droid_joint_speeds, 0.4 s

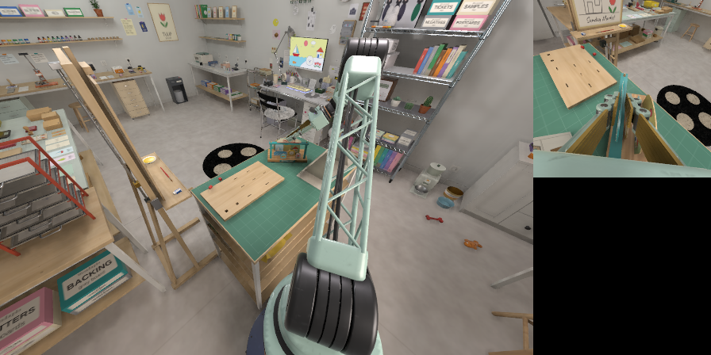R joints 62 58 70 49 77 -130, 671 -676 189, 54 54 -65, 71 -71 0, 16. Torso joints 164. Camera 40 152 770, 53 -52 -67, -70 -72 0

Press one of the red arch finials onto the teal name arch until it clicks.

[-0.03, -0.18, 0.00, -0.18, 0.07, 0.13, 0.91, 0.000]
